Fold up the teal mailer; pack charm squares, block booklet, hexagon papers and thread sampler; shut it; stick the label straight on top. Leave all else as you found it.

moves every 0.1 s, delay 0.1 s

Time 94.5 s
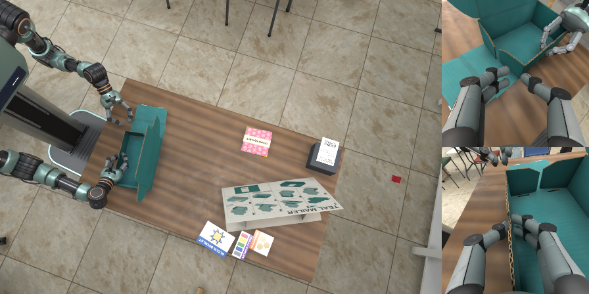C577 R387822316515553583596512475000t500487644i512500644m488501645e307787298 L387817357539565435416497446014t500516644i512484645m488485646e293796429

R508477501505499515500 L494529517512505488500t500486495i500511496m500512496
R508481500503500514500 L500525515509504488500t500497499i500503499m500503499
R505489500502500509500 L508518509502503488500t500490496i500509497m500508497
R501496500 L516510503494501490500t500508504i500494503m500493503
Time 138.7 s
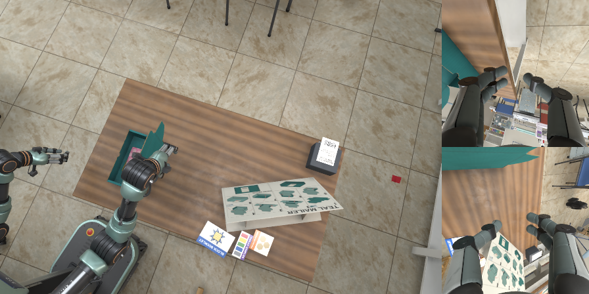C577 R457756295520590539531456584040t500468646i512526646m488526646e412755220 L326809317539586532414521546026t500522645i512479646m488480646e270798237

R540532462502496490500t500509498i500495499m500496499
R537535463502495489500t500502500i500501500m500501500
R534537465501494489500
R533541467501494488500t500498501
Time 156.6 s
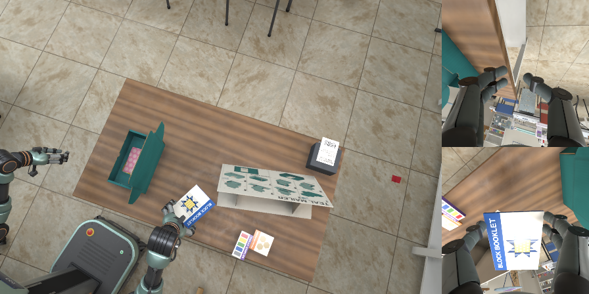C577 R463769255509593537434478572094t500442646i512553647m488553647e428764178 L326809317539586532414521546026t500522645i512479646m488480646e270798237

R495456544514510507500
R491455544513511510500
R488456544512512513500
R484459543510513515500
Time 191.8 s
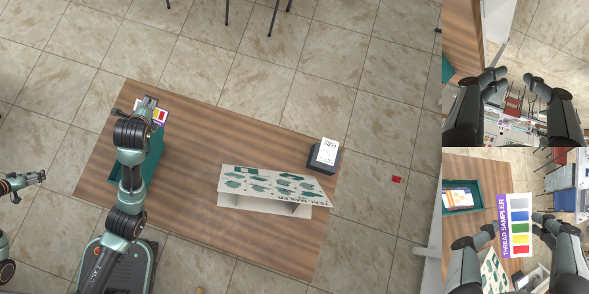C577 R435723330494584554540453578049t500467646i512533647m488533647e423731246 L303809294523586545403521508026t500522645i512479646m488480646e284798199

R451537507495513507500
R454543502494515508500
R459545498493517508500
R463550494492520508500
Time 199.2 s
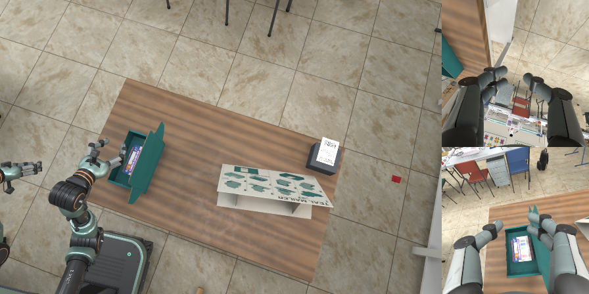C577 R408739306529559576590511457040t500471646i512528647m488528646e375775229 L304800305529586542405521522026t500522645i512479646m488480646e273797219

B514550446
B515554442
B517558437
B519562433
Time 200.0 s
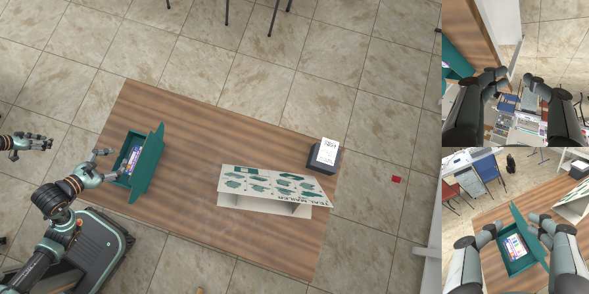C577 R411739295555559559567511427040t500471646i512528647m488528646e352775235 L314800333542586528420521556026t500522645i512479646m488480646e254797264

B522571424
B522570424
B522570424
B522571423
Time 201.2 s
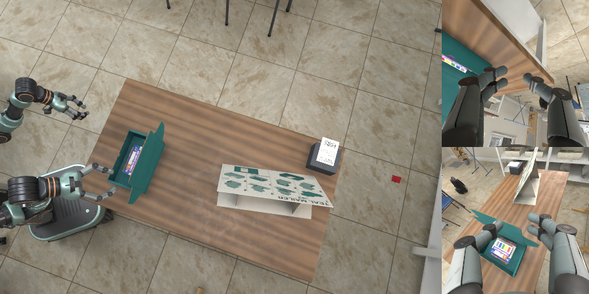C577 R407739277579559516511511401040t500471646i512528647m488528646e324775263 L351800365550586497468522592026t500522645i512479646m488480646e261797344

B511542455
B510538460
B508531467
B507526472
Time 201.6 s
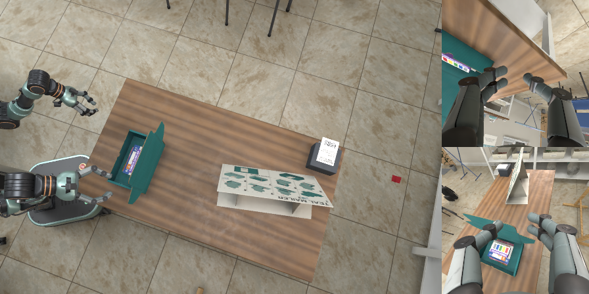C577 R405739273581559506499511401040t500471646i512528647m488528646e321775270 L360800368550586491479522595026t500522645i512479646m488480646e268797358

B505519479
B503514485
B501507492
hold
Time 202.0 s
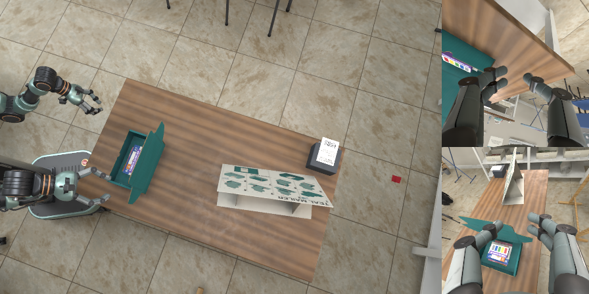C577 R404739272581559502494511401040t500471646i512528647m488528646e320775273 L363800368549586489484522596026t500522645i512479646m488480646e272797363

hold
hold
hold
hold
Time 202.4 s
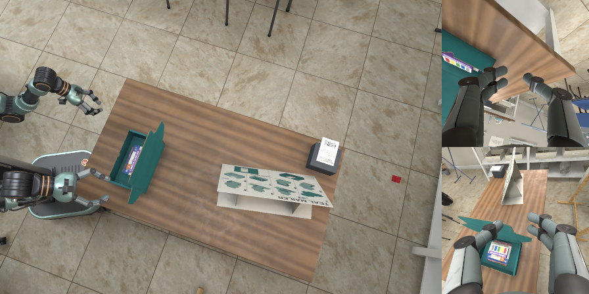C577 R404739271581559502494511401040t500471646i512528647m488528646e320775272 L363800368549586489484521596026t500522645i512479646m488480646e271797363

hold
hold
hold
B501501499
B505506492
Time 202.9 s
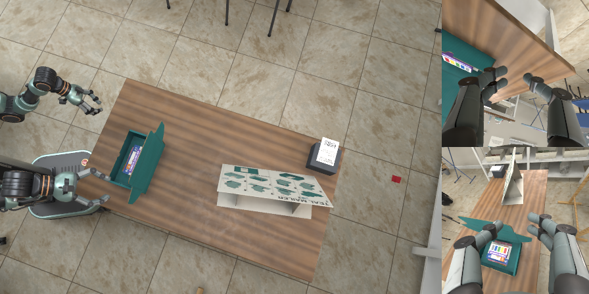C577 R404739272581559502494511401040t500471646i512528647m488528646e320775273 L363800368549586489484521596026t500522645i512479646m488480646e272797363

B513516478
B522528461
B531537448
B536543440
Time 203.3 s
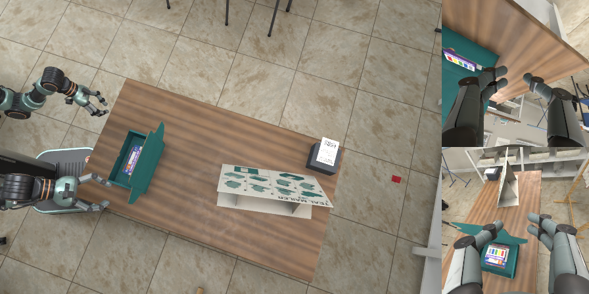C577 R406739266581559494485511402040t500471646i512528647m488528646e323775276 L376800366548586484493521598026t500522645i512479646m488480646e284797371

B540547434
B539546434
B537543438
B532537446
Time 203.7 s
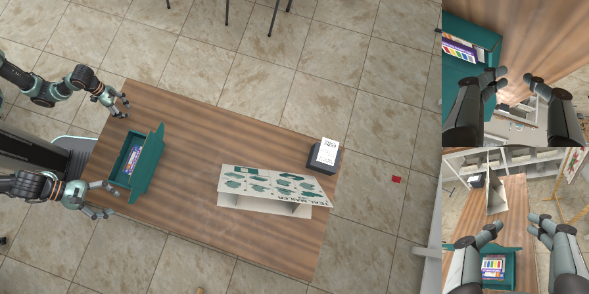C577 R412739258578559479466511407040t500471646i512528647m488528646e331775282 L400800361544586475512522597026t500522645i512479646m488480646e311797383

B525529458
B514517474
B506507489
hold
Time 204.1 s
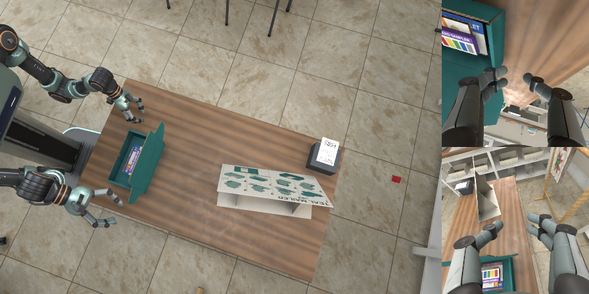C577 R413739252576559472458511410040t500471646i512528647m488528646e335775284 L411801357541586471521522595026t500522645i512479646m488480646e323797385

hold
hold
hold
hold
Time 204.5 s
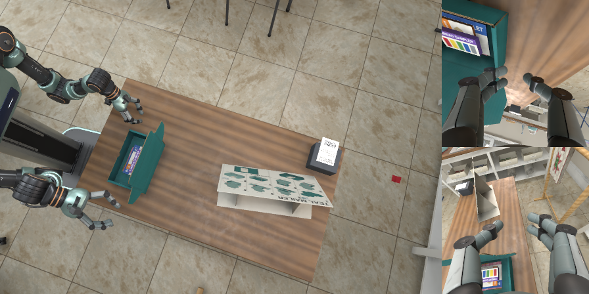C577 R412739252576559472458511410040t500471646i512528647m488528646e334775284 L410800356542586472520521596026t500522645i512479646m488480646e323797386

hold
hold
hold
hold
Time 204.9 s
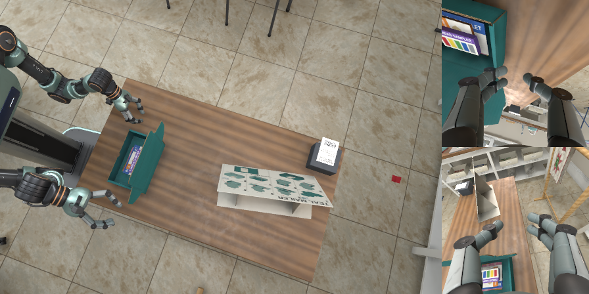C577 R412739252576559472458511410040t500471646i512528647m488528646e335775284 L410800356542586472520521596026t500522645i512479646m488480646e323797386

R499501501501499501500 L498500499499499501500
R501511504504497506500 L493502490492494509500t500497500i500502500m500502500
R503523506508493510500t500496500i500504500m500504501 L486504480484488518500t500490497i500508498m500508498
R506534506514489511500t500494500i500506500m500507501 L484506475481485523500t500496499i500503499m500503499
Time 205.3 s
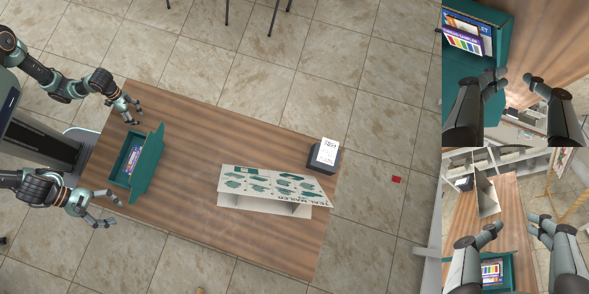C577 R413744254572566479462513409041t500470646i512529647m488528646e335775279 L407801352533588465508534594021t500519645i512481646m488481646e325797386

R509539503518486510500t500498500i500502500m500502500 L485508475482484524500t500489496i500509497m500509497
R505541502523486510500t500494500i500507500m500507500 L486508475483483525500t500505502i500497501m500497501
R497539503527487511500t500493500i500507500m500507500 L486507476484484525500t500505502
R491535505529489511500t500497500i500503500m500504500 L486506478485485525500i500495502
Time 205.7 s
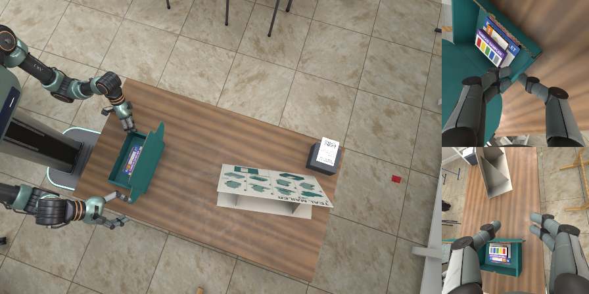C577 R415761256562577515475537410054t500464646i512535647m488535647e328777258 L401805341512585449471552580017t500517645i512483646m488484646e327796386

R486531506533490513500t500492500i500507500m500508500 L485507478485483529500
R483527507537491514500t500497500i500503500m500503500 L485507477485481532500
R482519506539493513500t500491500i500509500m500509500 L484506476486481533500
R482513506541495513500t500497500i500503500m500503500 L483506476486481535500
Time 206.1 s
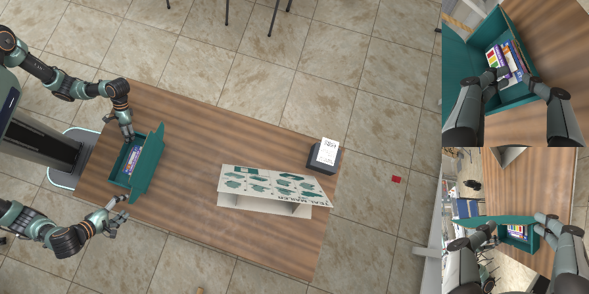C577 R409773260543567560475573436066t500458646i512541647m488541647e318776242 L394808331492573432430544556022t500520645i512481646m488482646e328796387

R486507505541497512500t500490500i500510500m500510500 L482506475487482537500
R492505506541499510500t500497500i500504500m500503500 L482508476488483536500
R501508510540502509500t500491499i500510499m500509499 L485513480491487529500
R508511515537504507500 L489517485495492519500t500497500i500503500m500502500
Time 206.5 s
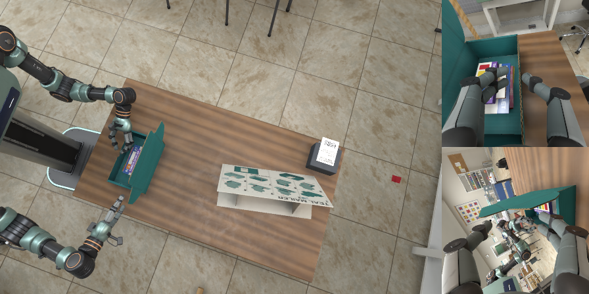C577 R405776263535527590462592487080t500451646i512548647m488548647e313778239 L387812320477553418406509532022t500520645i512481646m488482646e324797387

R512509517525505505500t500495500 L494518492498496509500t500495500i500505500m500504500
R512507516514505503500m500503500 L497519498
R508503511505504501500i500501500 L499512501t500495500i500505500m500504500
L499504502t500495500i500505500m500504500
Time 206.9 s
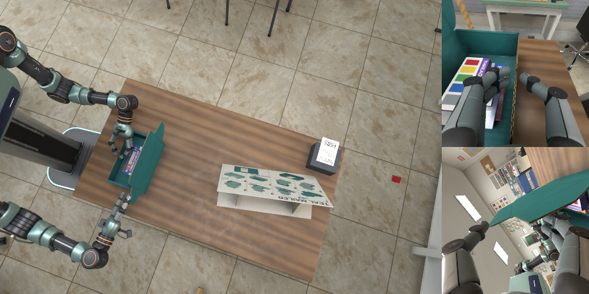C577 R410779268540505592458590513090t500446646i512553646m488554646e313781245 L385819318476549416404502528013t500515645i512486646m488485646e322797386

Lt500495500i500505500m500504500
Lt500495500i500505500m500504500
Lt500495500i500505500m500504500
Lt500495500i500505500m500504500
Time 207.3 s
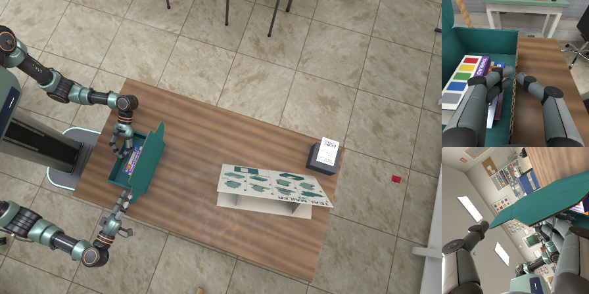C577 R410779268540506591458590513091t500446646i512554646m488554647e313782245 L385819318476550417404502528002t500509646i512491647m488489646e322797386

Lt500501500i500505500m500504500
Lt500501499i500500499m500505500
Lt500493497i500505498m500503499
Lt500480490i500514493m500511494
R499498502 L499500500t500470482i500522488m500519489
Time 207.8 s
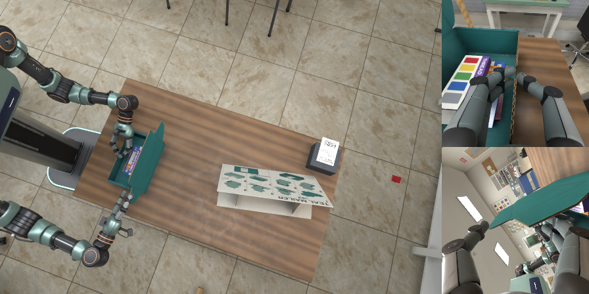C577 R411779268540506591458590513091t500446646i512554646m488554647e313781245 L385819318476550417404502529000t500508645i512493646m488492646e322797386

R502498510500501500500 L499504501t500468479i500525486m500523487
R505499520500502501500 L500509501m500523487
R507500526499503501500 L500510501t500470480
R507500525499502500500t500502500i500498500m500498500
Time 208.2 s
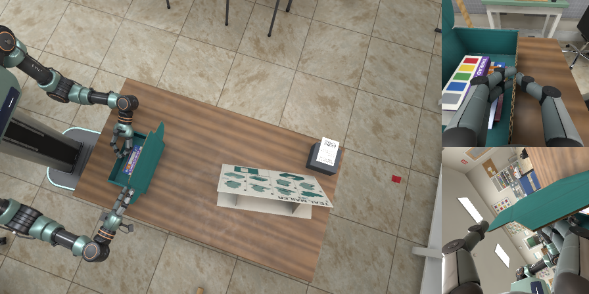C577 R412779275543507590458590513091t500446646i512554646m488554647e313784249 L385819318477549416404503528000t500507645i512493646m488493646e322797386

R507500518498501495500t500505500i500496500m500496500
R504500511496499490500t500501500i500498500m500498500
R497500506494498484500t500505500i500496500m500496500
R491499505493498479500t500501500i500498500m500498500
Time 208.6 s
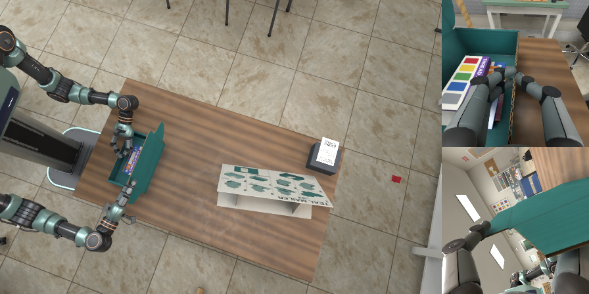C577 R413779281543506590470595508085t500448646i512551646m488551647e314785253 L385819318476548416404503528000t500507645i512493646m488493645e323797386

R488501504492499476500t500505500i500494500m500494500
R488503504492500476500t500518499i500483500m500485500
R492504503493501480500t500531496i500472498m500475498
R495505502494502482500t500537492i500467496m500473496
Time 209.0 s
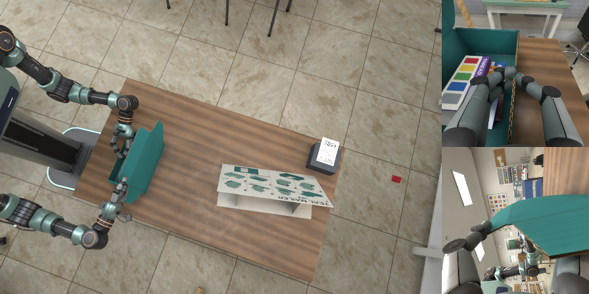C577 R408780283543502590500600498070t500456646i512550646m488538646e308788254 L385819318477549416404503528000t500506645i512493646m488493645e323797386

R498505501495502484500t500534492i500466495m500479496
R498507501496502486500t500530491i500472494m500484496
R498509499496502489500t500516495i500490498m500496499
R499510499497501491500t500503500i500504503m500506503
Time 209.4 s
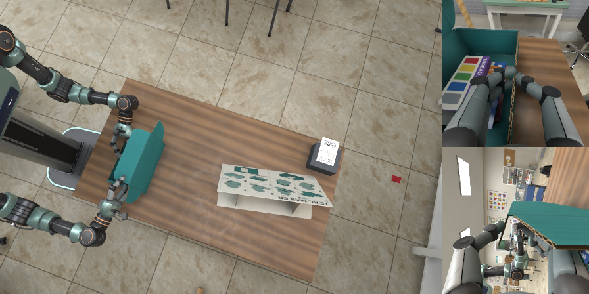C577 R407781284546498589519598492022t500477643i512516642m488516642e305790255 L385819318477548416404503528000t500507645i512493646m488493645e323797386

R499510498498500492500t500485503i500521505m500522505
R499510498498500492500t500493503i500514505m500512504
R500509500498500493500t500489502i500520503m500513502
R500508501499500493500t500498500m500503500
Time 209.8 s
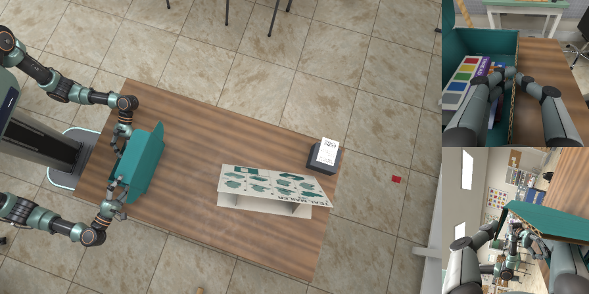C577 R406783283546495589531595489049t500463646i512527646m488531647e304791255 L385819318477549416404503528000t500506645i512493646m488493645e323797386

R501508500499499495500i500515501
R502507500498499496500t500499499i500505500m500499499
R502507499498499497500t500513498i500490498m500490498
R502507499499499498500t500528493i500479494m500481495
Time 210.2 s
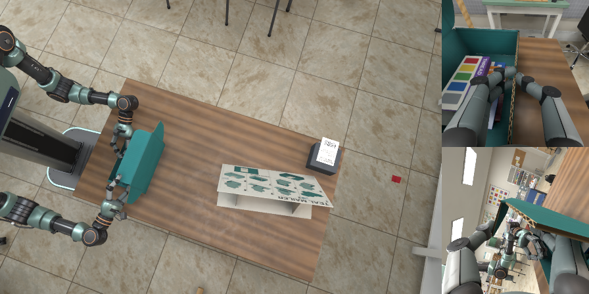C577 R405785284545494589537592488056t500458646i512530646m488532646e304791256 L385819318477549416404503528000t500507645i512493646m488493645e323797386

R502505499t500539488i500473491m500474492
R501503498i500479493m500480494
R500501496500499502500t500516494i500494498m500493498
R501499496501499505500t500497502i500510504m500509504
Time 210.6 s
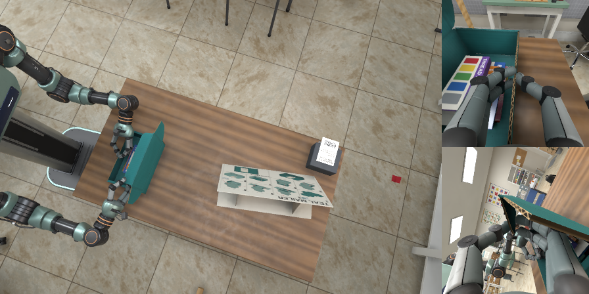C577 R406786283544494590537592488001t500488638i512506639m488509640e305790255 L385819318477549416404503528000t500507645i512493646m488493645e323797386

R501497496501500506500t500477507i500528507m500525506
R500496496501500506500t500485507i500517507m500515506
R500496497502499506500t500480504i500518503m500516503
R501496497502499506500t500490502i500506501m500505501
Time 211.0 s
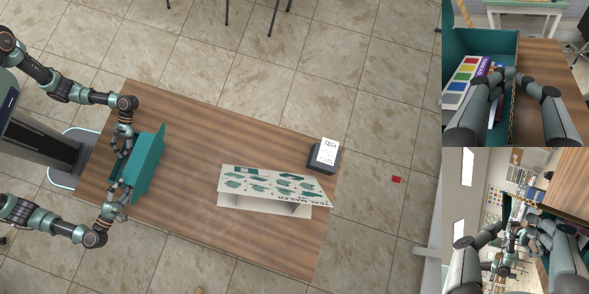C577 R406784282543496590530595490042t500468646i512527647m488528646e305790254 L385819318477549416404503528000t500507645i512493646m488493645e323797386

R501495497502499506500t500483500i500512500m500512500
R501495497501499506500t500492500i500505500m500505500
R500495494502500507500t500487498i500511500m500512500
R499495489503500508500m500507500
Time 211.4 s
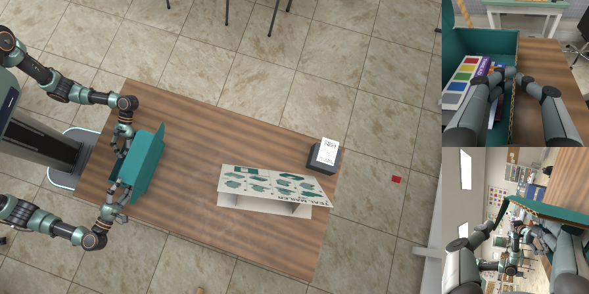C577 R406782280543498590521598493066t500453646i512537647m488537647e306789252 L385819318477549416404503528000t500507645i512493646m488493645e323797386

R497495485503500510500t500494499i500510500m500510500
R497495483503500510500t500505500i500496500m500496500
R495498482504499510500t500515501i500495500m500495500
R493502483504497509500i500495500m500495500
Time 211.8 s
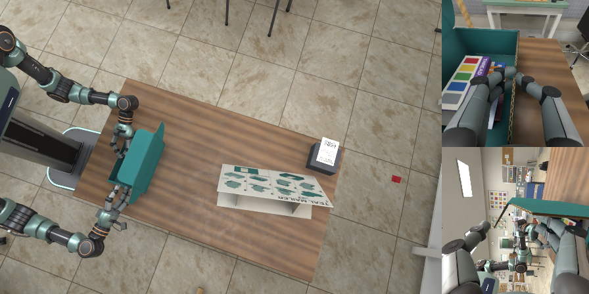C577 R404781273543499590507600498069t500453645i512540647m488540647e305787247 L385819318477549416404503528000t500507645i512493646m488493645e323797386

R491511483502495505500t500501500i500499500m500499500
R490520483500494500500t500507499i500492499m500492499
R493525482495494493500t500502500i500498500m500498500
R497524481491495488500t500511499i500493499m500493499
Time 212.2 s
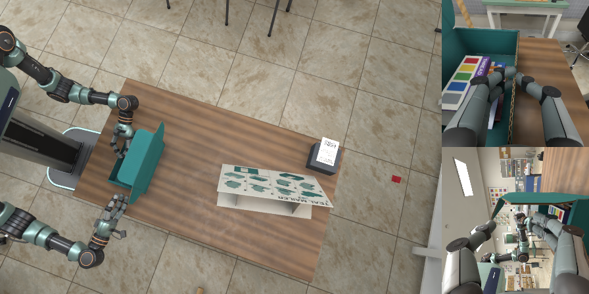C577 R400788265536500593506600498055t500462645i512534646m488535646e308784243 L385819318477549416404503528000t500507645i512493646m488493645e323797386

R502521481488496484500t500501500i500502500m500501500
R506519483486496481500
R509516486483496477500
R512514487480495473500
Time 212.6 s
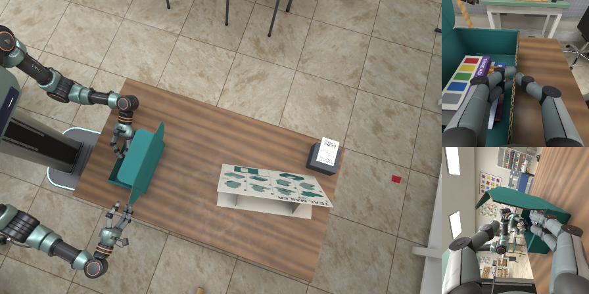C577 R402797258531510595534592479054t500464645i512536646m488535646e316777241 L385819318477549416404503528000t500507645i512493646m488493645e323797386

R515512488477494470500
R518510491475494468500
R520508494475493467500
R520505497476493468500
